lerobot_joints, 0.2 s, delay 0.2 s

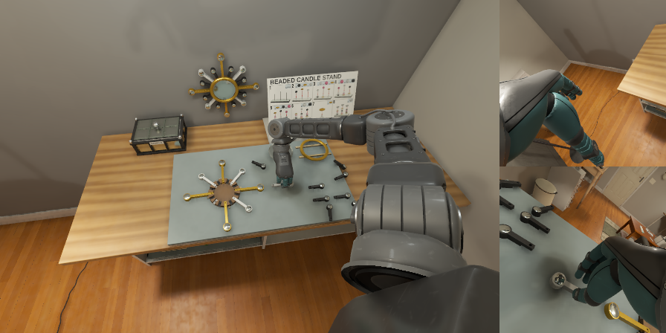R joints -29 71 3 79 104 -88 -140, 242 -569 55, 0 1 -100, -49 87 0, 17, tips 15 31 125, 24 63 126, 6 62 126, -10 40 66. L joints 77 37 -58 111 53 -100 60, 548 119 442, 0 0 -100, -100 0 0, 96, tips 15 12 123, 21 -106 124, 4 -106 125, -13 -107 122. Torso joints 540. Base. Head -68 54. Camera 188 -68 815, 22 -55 -81, -93 -38 0
{"right_j1.pos": -29.0, "right_j2.pos": 70.5, "right_j3.pos": 3.4, "right_j4.pos": 78.7, "right_j5.pos": 103.6, "right_j6.pos": -88.3, "right_j7.pos": -140.1, "right_grip.pos": 17, "right_thumb_x.pos": 15.2, "right_thumb_y.pos": 30.9, "right_thumb_z.pos": 124.5, "right_index_x.pos": 24.0, "right_index_y.pos": 62.6, "right_index_z.pos": 125.6, "right_middle_x.pos": 6.5, "right_middle_y.pos": 62.4, "right_middle_z.pos": 125.8, "right_ring_x.pos": -10.0, "right_ring_y.pos": 40.1, "right_ring_z.pos": 65.8, "left_j1.pos": 76.7, "left_j2.pos": 37.2, "left_j3.pos": -58.3, "left_j4.pos": 111.4, "left_j5.pos": 53.1, "left_j6.pos": -99.7, "left_j7.pos": 59.8, "left_grip.pos": 100, "left_thumb_x.pos": 15.0, "left_thumb_y.pos": 12.0, "left_thumb_z.pos": 123.1, "left_index_x.pos": 21.1, "left_index_y.pos": -105.6, "left_index_z.pos": 124.2, "left_middle_x.pos": 4.0, "left_middle_y.pos": -106.2, "left_middle_z.pos": 125.3, "left_ring_x.pos": -12.6, "left_ring_y.pos": -106.9, "left_ring_z.pos": 121.5, "t1.pos": 539.9, "forward.pos": 0.0, "left.pos": 0.0, "turn_left.pos": 0.0, "pan.pos": -67.9, "tilt.pos": 53.8}

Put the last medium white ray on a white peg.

{"right_j1.pos": -28.7, "right_j2.pos": 70.5, "right_j3.pos": 3.0, "right_j4.pos": 78.7, "right_j5.pos": 103.1, "right_j6.pos": -88.5, "right_j7.pos": -140.9, "right_grip.pos": 17, "right_thumb_x.pos": 15.1, "right_thumb_y.pos": 30.8, "right_thumb_z.pos": 124.4, "right_index_x.pos": 24.0, "right_index_y.pos": 62.6, "right_index_z.pos": 125.6, "right_middle_x.pos": 6.5, "right_middle_y.pos": 62.2, "right_middle_z.pos": 126.0, "right_ring_x.pos": -10.0, "right_ring_y.pos": 40.3, "right_ring_z.pos": 65.4, "left_j1.pos": 76.7, "left_j2.pos": 37.2, "left_j3.pos": -58.3, "left_j4.pos": 111.5, "left_j5.pos": 53.1, "left_j6.pos": -99.7, "left_j7.pos": 59.8, "left_grip.pos": 100, "left_thumb_x.pos": 15.0, "left_thumb_y.pos": 12.0, "left_thumb_z.pos": 123.1, "left_index_x.pos": 21.1, "left_index_y.pos": -105.6, "left_index_z.pos": 124.2, "left_middle_x.pos": 4.0, "left_middle_y.pos": -106.2, "left_middle_z.pos": 125.3, "left_ring_x.pos": -12.6, "left_ring_y.pos": -106.9, "left_ring_z.pos": 121.5, "t1.pos": 539.9, "forward.pos": 0.0, "left.pos": 0.0, "turn_left.pos": 0.0, "pan.pos": -67.8, "tilt.pos": 53.8}
